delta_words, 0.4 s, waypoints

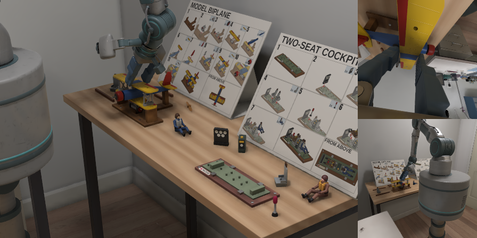R -173 603 1736, -41 80 43, -83 -14 -54, 42. Base. Camera 726, -2 39 92, 100 4 0

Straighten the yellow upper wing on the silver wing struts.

R left 1 down 1 tipaway 0 close 3 B500500500
